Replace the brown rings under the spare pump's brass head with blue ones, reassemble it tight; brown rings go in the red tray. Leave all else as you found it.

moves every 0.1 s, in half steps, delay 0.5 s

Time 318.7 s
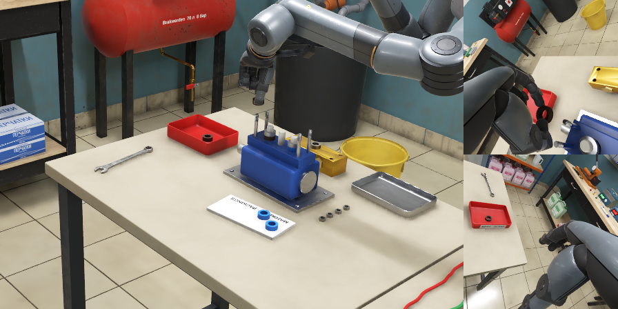C525 R546630732501600500400501501096t517487622i529606623m506607625r482607621e630646753 L516655655492600498521500402010t517473608i525438609m506456568r487459560e598606586

L452562559503438498500
L454562558503440501500
L461554552501448502500
L471542541500460500500
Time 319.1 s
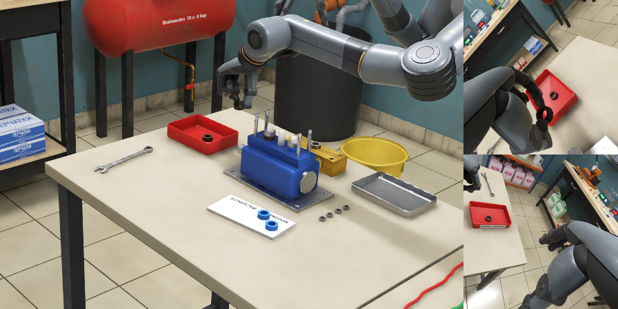C525 R546630732501600500400501501096t517487622i529606623m506607625r482607621e630646753 L507663666496600497557500418009t517473608i525438609m506456565r487458558e594614597

L481528526500472500500
L488518514501482502500
L494510506t501498498i500504498r500500499
Lt501499499i500502499m500501502r500500501
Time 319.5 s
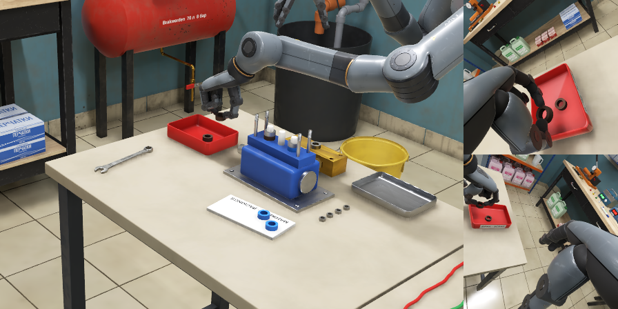C525 R546630732501600500400501501096t517487622i529606623m506607625r482607621e630646753 L495677680500600499590500456010t517473608i525438610m506455563r486457557e590622617

Lm500501503r500501502
Lm500501504r500501503
L502504499
L502524499
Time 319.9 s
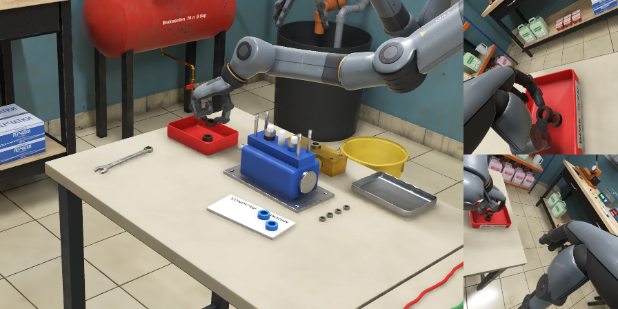C525 R546630732501600500400501501096t517487622i529606623m506607625r482607621e630646753 L491684686500600500597500477010t517473608i525438610m506455563r486457557e589622631

L500542500
L500536500
L501520502t500500499m500500501r500500501
Li500501500
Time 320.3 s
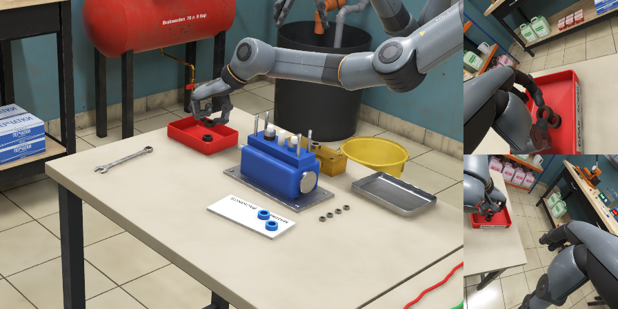C525 R546630732501600500400501501096t517487622i529606623m506607625r482607621e630646753 L490684687500600500598501479009t517473608i525438610m506456566r487458559e589622632

L502506499t500501501i500499500m500500499r500500499
Lt500502501m500500499r500500499
Lt500503501i500498500
Lt500503501i500497500
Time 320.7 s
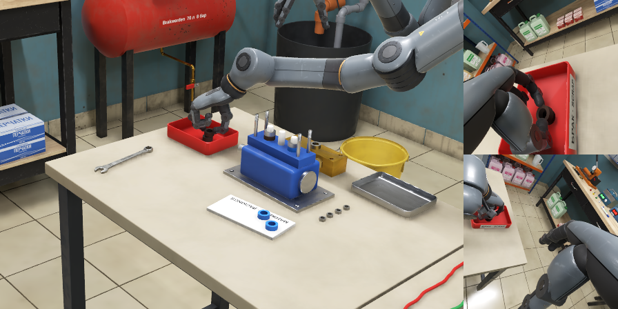C525 R546630732501600500400501501096t517487622i529606623m506607625r482607621e630646753 L490691687500600500598500479009t517473608i525438610m506456568r487458560e589623635

L500500500t500505500i501494500m500500501r500500501
Lt500503500m500500504r500501504
Lt500500499i500497499m500500506r500501505
Lr500501505
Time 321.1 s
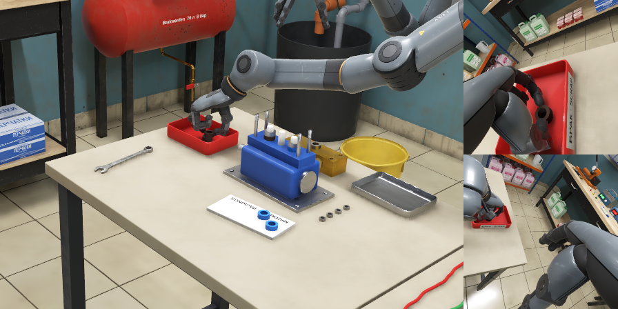C525 R547630732500600500400500501096t517487622i529606623m506607625r482607621e630646753 L491692687499600500598501478011t517473607i525437610m506456567r487458560e589623635

Lm500500504
Lr500500502
hold
Lr500500501
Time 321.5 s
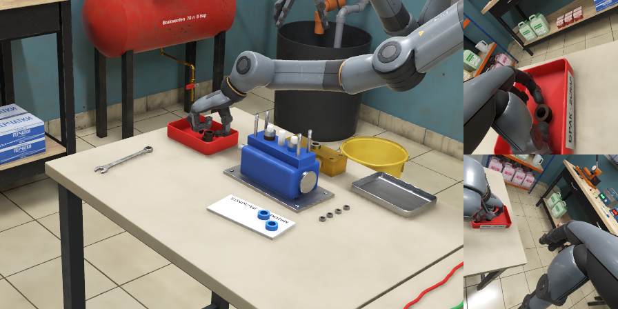C525 R546630732501600500400501501096t517487622i529606623m506607625r482607621e630646753 L491692687500600500598500479017t517478608i526432610m506456568r487458560e589623636

hold
L500494500t500501500i500499500
L500472500
L502446492
L513428459497502499500e504500430
L524422427496506500500e514502400
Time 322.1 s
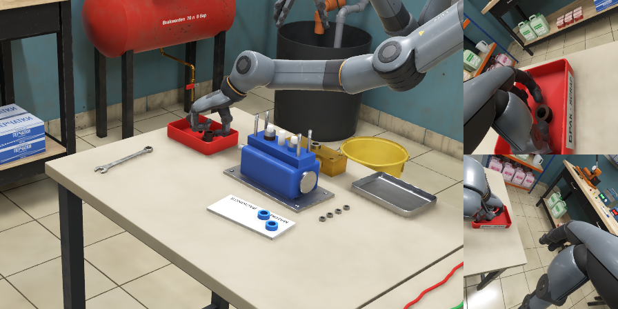C525 R546630732501600500400501501096t517487622i529606623m506607625r482607621e630646753 L491692687499600500598501479017t517477607i526431609m506456575r487460566e589623636

L531426409496508500500e525500394
L534432402497508499500e531494400
L534432402497508499500
L534434402495508499500
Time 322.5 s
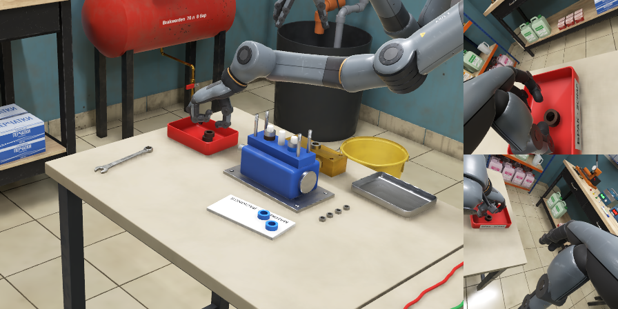C525 R546630732501600500400501501096t517487622i529606623m506607625r482607621e630646753 L491684686499600500598501478018t517477607i526430609m506456575r487460567e589623632

L535444399495508499500
L535460395496508500500
L536492389496508500500
L537526391496508500500
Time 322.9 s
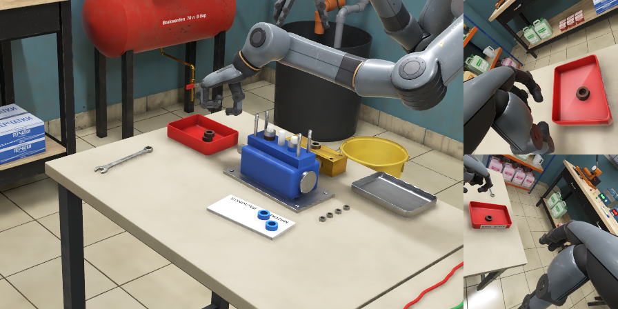C525 R546630732501600500400501501096t517487622i529606623m506607625r482607621e630646753 L497668666498600497596501473018t517477607i526430609m506456575r487460567e594623610

L536550394496508500500
L533562400497508499500
L533566403496508500500e552482459
L533566400496508500500
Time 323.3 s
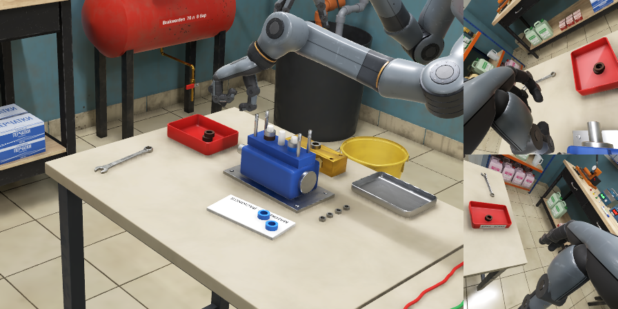C525 R546630732501600500400501501096t517487622i529606623m506607625r482607621e630646753 L505657644497600494595501467018t517477607i526430609m506456575r487460567e603619592

L534566402497508502500
L532564406497508502500
L528556418497506502500
L522546435498504501500
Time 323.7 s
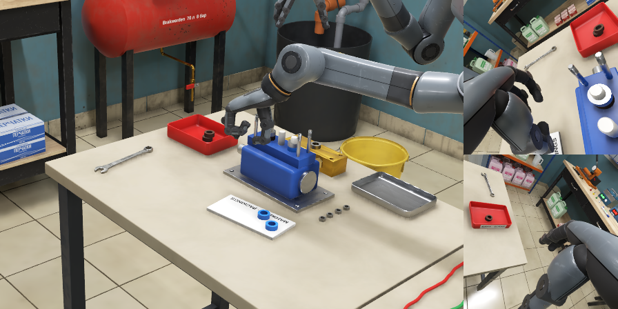C525 R546630732501600500400501501096t517487622i529606623m506607625r482607621e630646753 L512669621496600491592500462018t517477607i526430609m506456575r487460567e617617579

L513536467
L504526488
L500514500497500499500
hold
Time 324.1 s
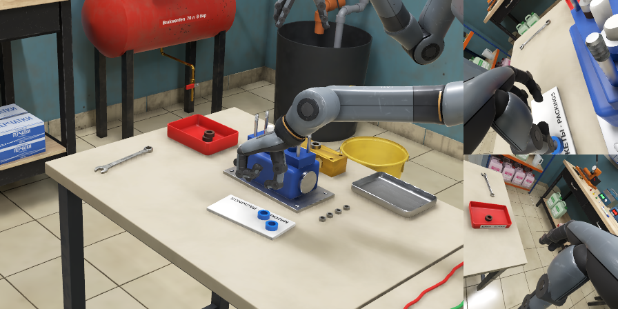C525 R546630732501600500400501501096t517487622i529606623m506607625r482607621e630646753 L519682600494599488590501456018t517477607i526430609m506456575r487460567e626613573

L499500503500500500500
hold
hold
hold
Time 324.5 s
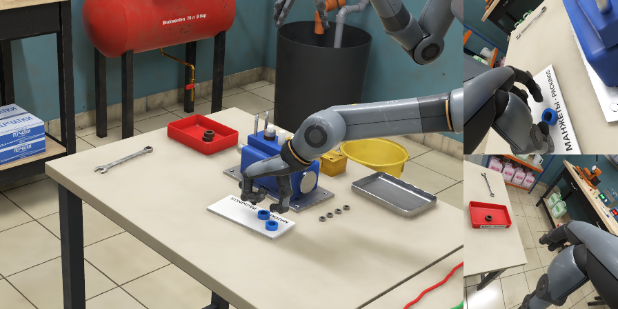C525 R546630732501600500400501501096t517487622i529606623m506607625r482607621e630646753 L521689593493599488589501455018t517477607i526430609m506456575r487460567e629612572

L500504500
L502508499
L502510499
L502510499
L500510500
L500510500
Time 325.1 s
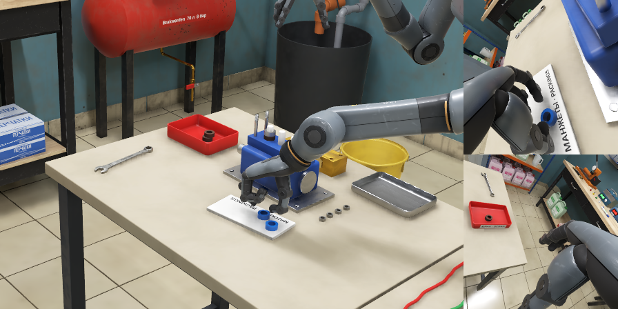C525 R546630732501600500400501501096t517487622i529606623m506607625r482607621e630646753 L521690593493599487589500455018t517477607i526430609m506456575r487460567e628613572

L500510500
L501510502
L501510502
L500510500
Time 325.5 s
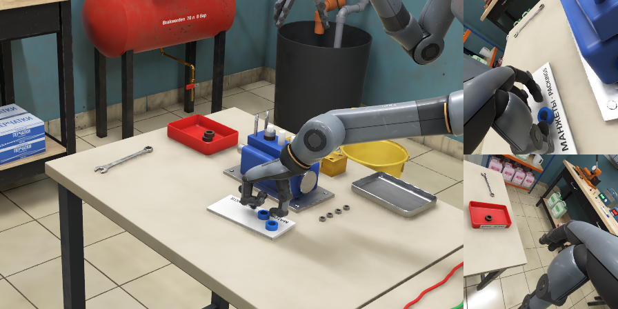C525 R546630732501600500400501501096t517487622i529606623m506607625r482607621e630646753 L521692593493599488589500455018t517477607i526430609m506456575r487460567e628614573

L500500500i500499501
L502498499
Li500499502
Li500499501
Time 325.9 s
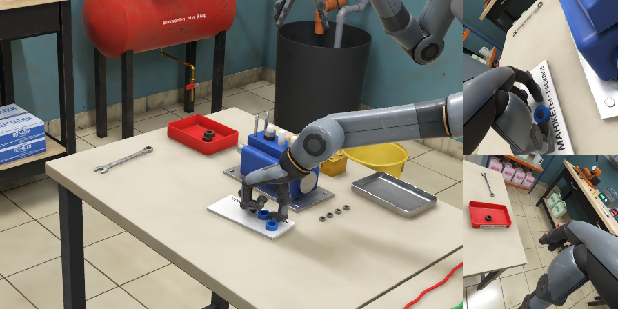C525 R546630732501600500400501501096t517487622i529606623m506607625r482607621e630646753 L521694593493599487589500455018t517477607i526430608m506456575r487460567e628615573

hold
hold
Lt500498500i500502500
Lt500495500i500505500
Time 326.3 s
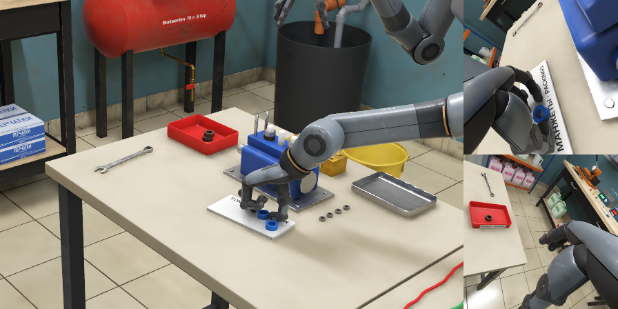C525 R547630732500600500400500501096t517487622i529606623m506607625r482607621e630646753 L521694593493599488589500455018t517477607i526430608m506456575r487460567e628615573

hold
Li500505500
Li500505500
Lt500503500i500501500
Lt500500499i500501499m500500499r500500499
Lt501497499i500502499m500500497r500500497
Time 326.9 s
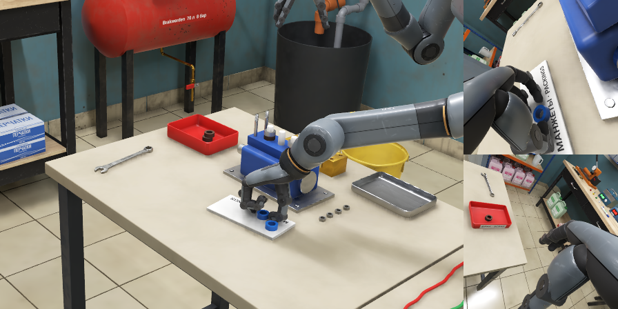C525 R546630732501600500400501501096t517487622i529606623m506607625r482607621e630646753 L521694593493599488589500455015t517476607i526431609m506456575r487460567e628615573

Li500502499
Lt501496499i500504499m500500497r500500497
Lt500498500i500503500m500500497r500500497
Lt500499500i500502500m500500497r500500497
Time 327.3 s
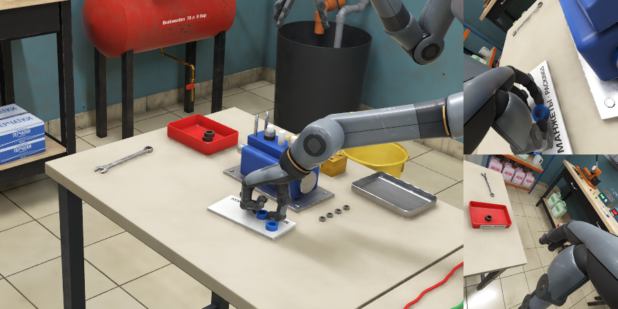C525 R546630732501600500400501501096t517487622i529606623m506607625r482607621e630646753 L521694593493599487589500455011t517474607i526436609m506456575r487460567e628615573

Lm500500497
Lr500499499
L500492500
L502468503500504500500
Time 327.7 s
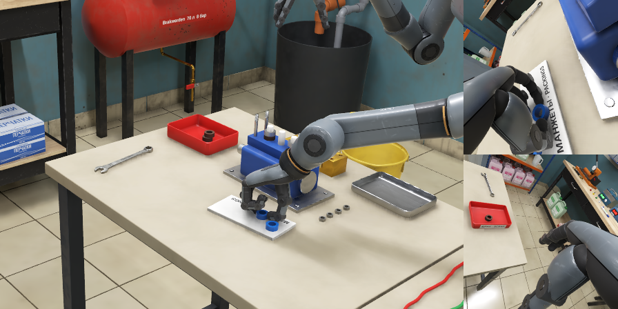C525 R546630732501600500400501501096t517487622i529606623m506607625r482607621e630646753 L521694593493599487589500455010t518473607i526436608m506456572r487460564e628615573

L503442512500514500500
L508426533500534500500
L513420548500554500500
L515422556502562499500t500498499i500503498
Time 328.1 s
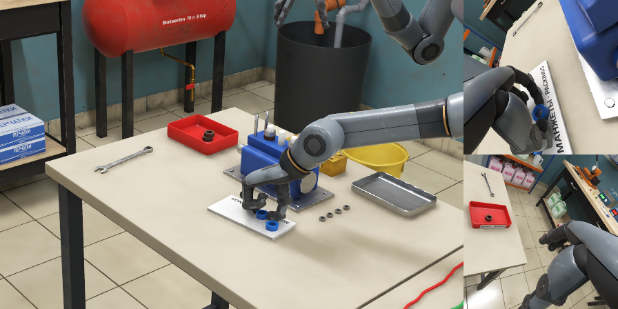C525 R546630732501600500400501501096t517487622i529606623m506607625r482607621e630646753 L521694593493599487589500455010t517473607i526436609m506456568r487459561e628615573

L513424560502564499500
L513426560502566499500i500504498m500500499r500500499
L514426557501566497500t501497499m500500498r500499498
L512428558502564499500m500500497r500499497
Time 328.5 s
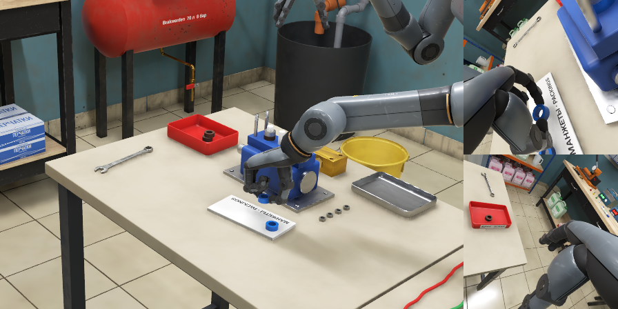C525 R546630732501600500400501501096t517487622i529606623m506607625r482607621e630646753 L522683596491599488583500444010t517473607i526436609m506456568r487459561e628607569

L513438560502564499500
L512456558502564499500t501496499i500505499m500499498r500499498
L512474558500566500500
L512492558499564498500
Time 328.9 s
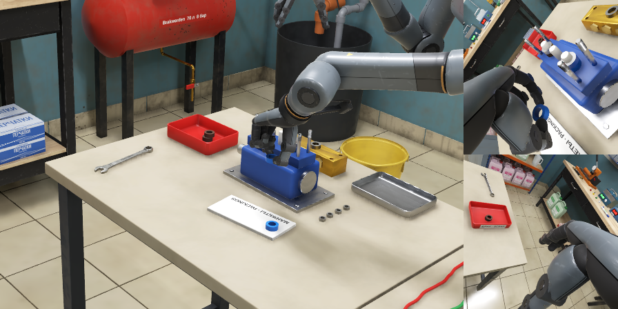C525 R546630732501600500400501501096t517487622i529606623m506607625r482607621e630646753 L525667609487599493549500413010t517472607i526436609m506456568r487459560e623597566

L511506554501560497500
L508524544502548499500
L506538529500532500500
L504536514t500497499m500500499
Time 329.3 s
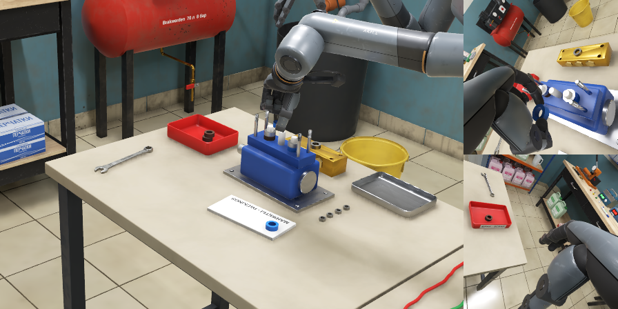C525 R547630732500600500400500501096t517487622i529606623m506607625r482607621e630646753 L528654622485599500503500400010t517472607i526436609m506456565r486457557e615596569

L502524503t500498499i500503498m500500501r500501500
L502514499500500500500t500499500m500501502r500501502
Lm500501503r500501503
Li500503499m500501503r500501503
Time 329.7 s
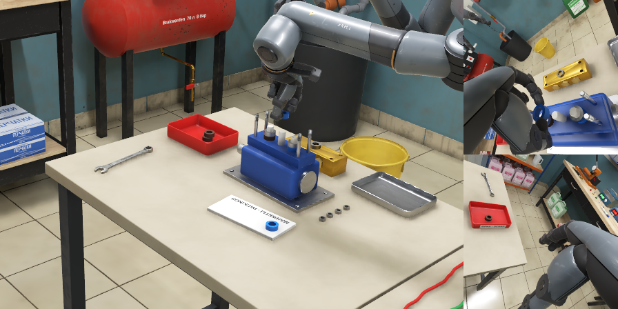C525 R546630732501600500400501501096t517487622i529606623m506607625r482607621e630646753 L530655633487599506461500408010t517472607i525436609m506455564r486457557e605601577

hold
hold
L501500497
L501504495
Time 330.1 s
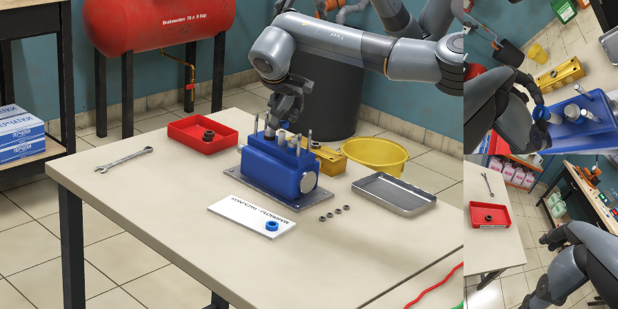C525 R546630732501600500400501501096t517487622i529606623m506607625r482607621e630646753 L531661635488599506454500411010t517472607i525436609m506455565r486458557e603604580

L501508495
L501508497
L501510502
L501510502
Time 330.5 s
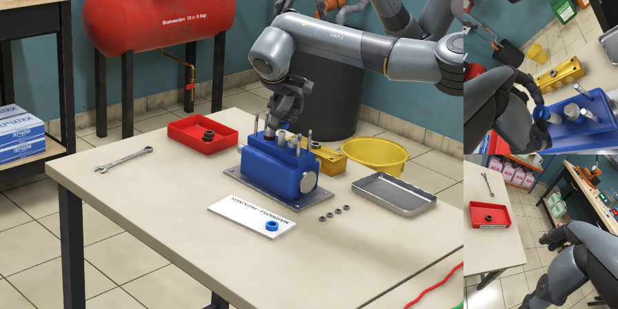C525 R546630732501600500400501501096t517487622i529606623m506607625r482607621e630646753 L531661635488599506454500411010t517473608i525436609m506456568r487459560e603604580

L500514500
L500518500
L500520500
L500520500
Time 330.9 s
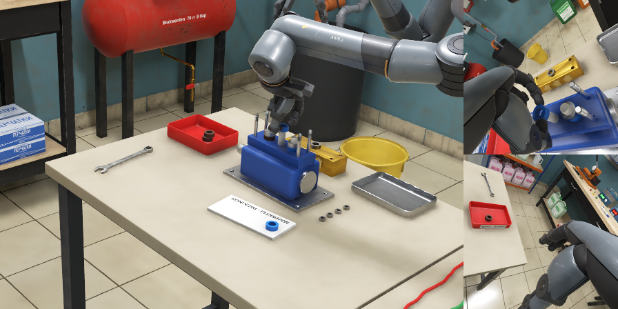C525 R546630732501600500400501501096t517487622i529606623m506607625r482607621e630646753 L531663634488599506455500411010t517473608i525436609m506456568r487459560e604604580

L500520500
L500518500i500502499m500500501r500500501
L502510499t500499500i500501500
L502504499t500501500i500499500m500500499r500500499
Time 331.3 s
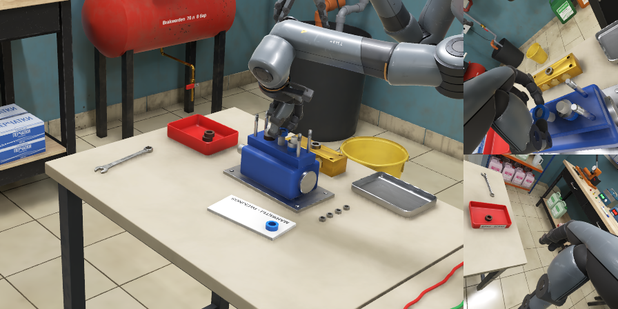C525 R546630732501600500400501501096t517487622i529606623m506607625r482607621e630646753 L531666634487599506454500411010t517473608i525436609m506456568r487459560e604605580

Lt500502500m500500499r500500499
L500502500t500502500i500498500
Lt500503501i500497500m500500501
Lt500505500i500494500m500500502r500500501
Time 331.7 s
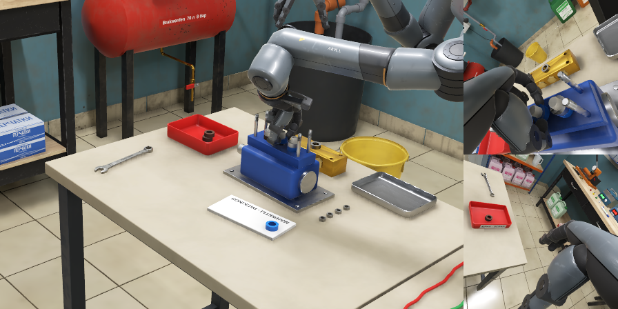C525 R546630732501600500400501501096t517487622i529606623m506607625r482607621e630646753 L531670634488599506454500411010t517473608i525436609m506456568r487459560e603607581

Lt500503500m500500503r500501504
Lm500500504r500501505
Lt501500500m500500505r500501505
Lm500500505
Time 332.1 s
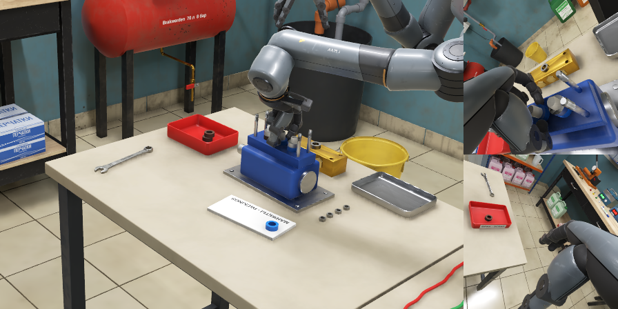C525 R546630732501600500400501501096t517487622i529606623m506607625r482607621e630646753 L531670634488599506454500411013t517475608i526435609m506456567r487459560e604607581

Lm500499506r500500502
Lm500499507
Lm500499508
Lm500498508
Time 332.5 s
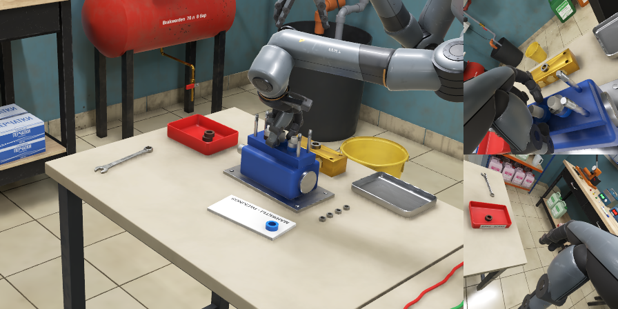C525 R546630732501600500400501501096t517487622i529606623m506607625r482607621e630646753 L531670634487599506455500411019t516478608i526429609m506456568r487460563e604607581

L504502500m500498507
L504482500
L505454501m500499504e502476485
L515430517m500501498
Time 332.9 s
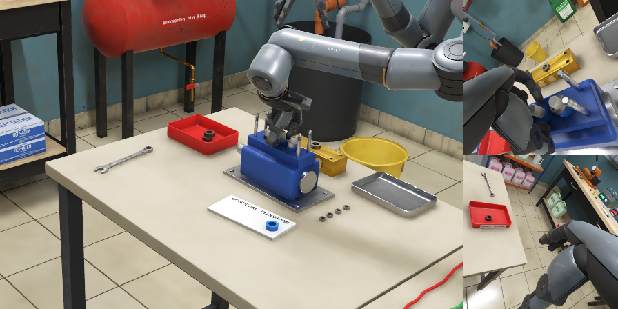C525 R546630732501600500400501501096t517487622i529606623m506607625r482607621e630646753 L530670634487599506455500411019t517478608i526429609m506457572r487460566e603607581

L528428539m500501495
L543460563m500501494
L554498582
L554536582
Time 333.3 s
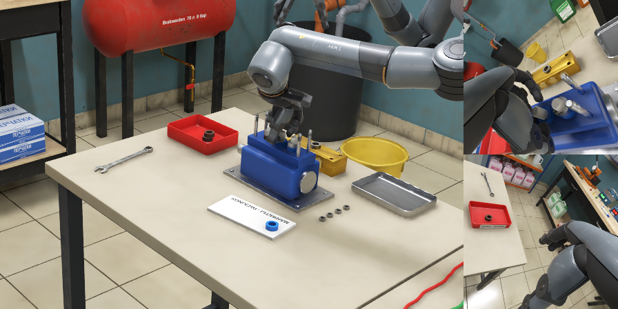C525 R546630732501600500400501501096t517487622i529606623m506607625r482607621e630646753 L531667634488599506455500411020t517478608i526429609m506455580r487460567e604606581

L550560575
L546576565
L543580560
L535570551
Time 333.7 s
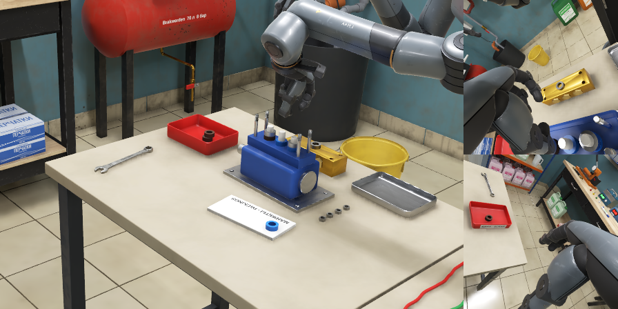C525 R547630732501600500400501501096t517487622i529606623m506607625r482607621e630646753 L538656644487599506455499411020t517478608i526429609m506456576r487460567e605602577

L525556538
L515540521
L504526507
L500514500
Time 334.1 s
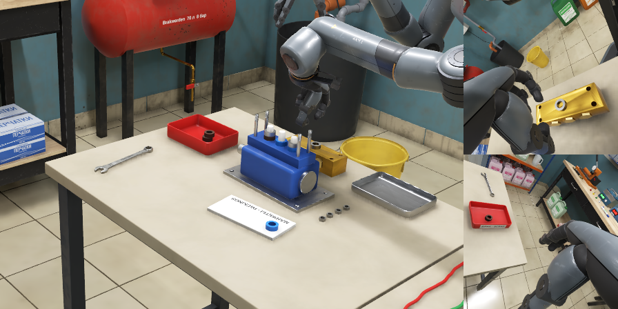C525 R546630732501600500400501501096t517487622i529606623m506607625r482607621e630646753 L549670660488599506455500411019t517478608i526429609m506456575r487460567e607609580

hold
hold
hold
L500502500
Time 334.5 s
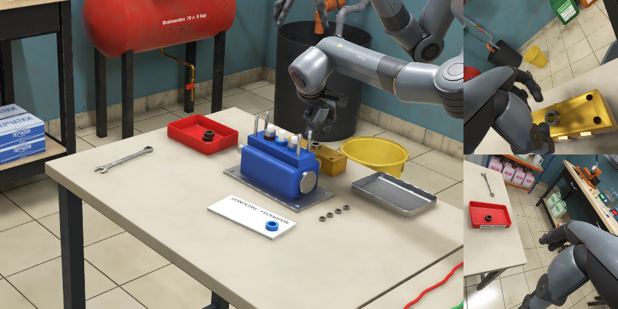C525 R546630732501600500400501501096t517487622i529606623m506607625r482607621e630646753 L553681667488599506454500411019t517478608i526429609m506456575r487460567e608616584

L499506498
L499508498
L499508498
L499510498
L500510500
L500508500
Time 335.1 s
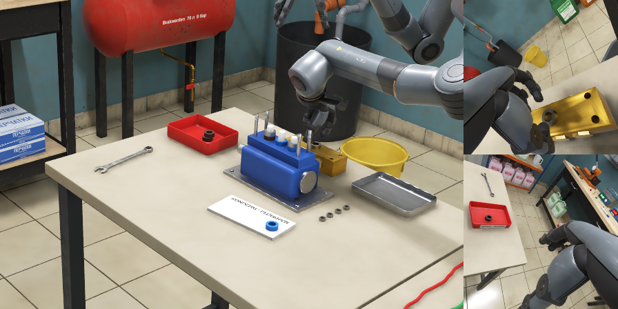C525 R546630732501600500400501501096t517487622i529606623m506607625r482607621e630646753 L553682667487599506454500411019t517478608i526429609m506456575r487460567e608617585

L500508500
L500508500
L500508500
L500508500
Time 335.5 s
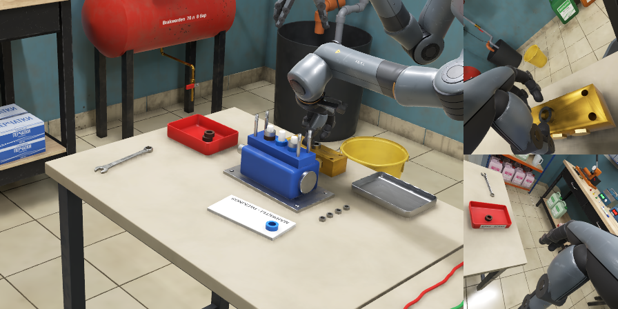C525 R546630732501600500400501501096t517487622i529606623m506607625r482607621e630646753 L553684667488599506454500411019t517478608i526429609m506456575r487460567e608617585

L500510500
L500498500
L499498498t500499500i500500501
hold
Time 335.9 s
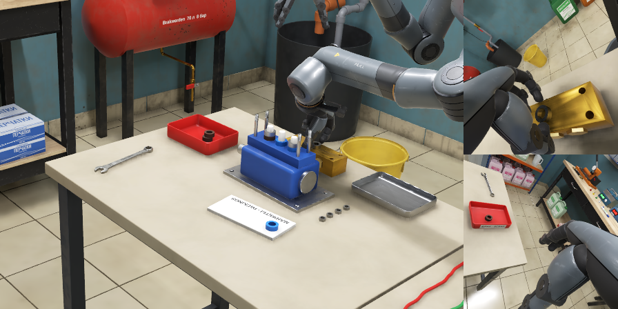C525 R546630732501600500400501501096t517487622i529606623m506607625r482607621e630646753 L553686667488599506454500411019t517478608i526429609m506456575r487460567e609618586

hold
hold
hold
Lt500496500i500505500
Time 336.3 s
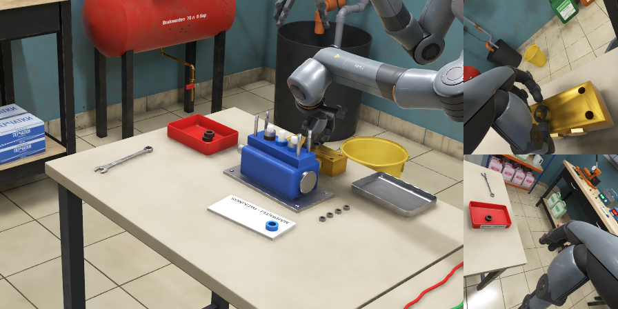C525 R547630732500600500400500501096t517487622i529606623m506607625r482607621e630646753 L553686667488599506454500411019t517478608i526429609m506456575r487460567e609618586

Lt500495500
Li500505500
Li500505500
Li500505500
Lt500502499i500501499
Lt500499498i500502498m500500497r500500498
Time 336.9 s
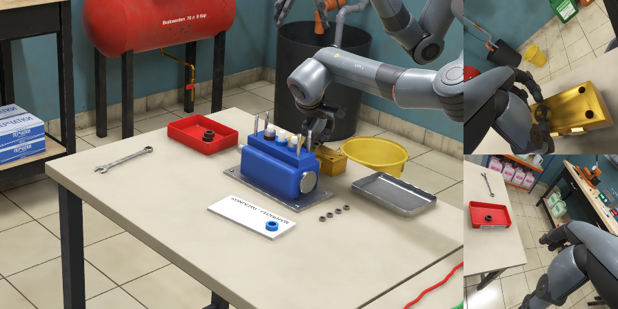C525 R546630732501600500400501501096t517487622i529606623m506607625r482607621e630646753 L553686667488599506454500411017t517477608i526431609m506456575r487460567e609618586

Lt501497498i500502498r500500497
Lt501495499i500504499m500500497
Lm500500497r500500497
Li499505498m500500497r500500497
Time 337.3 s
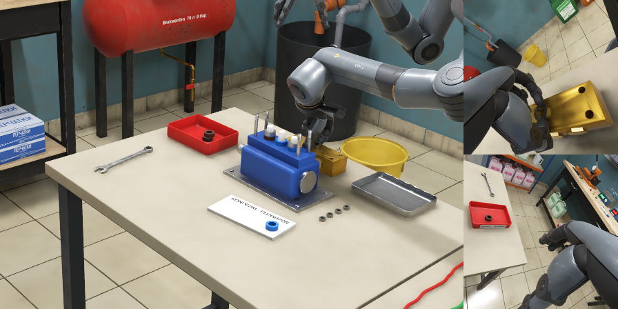C525 R546630732501600500400501501096t517487622i529606623m506607625r482607621e630646753 L553686667488599506454500411011t517474608i525436610m506456575r487460567e609618586

Lt500496499m500500497
Lm500500497r500500497
L500490500
L499468498m500500497r500499497
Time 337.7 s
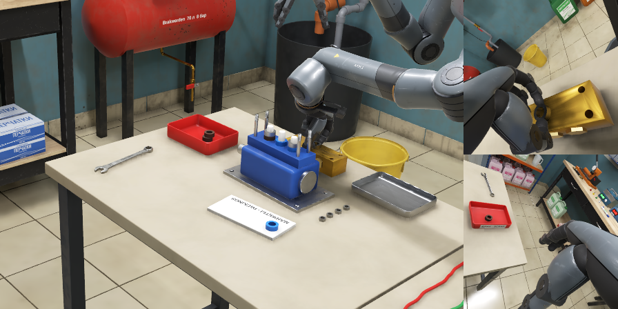C525 R546630732501600500400501501096t517487622i529606623m506607625r482607621e630646753 L553686667488599506454500411010t517473607i525437609m506456572r487460564e609618586

L493444488
L481426472m500500497r500499498
L469418456
L462418446
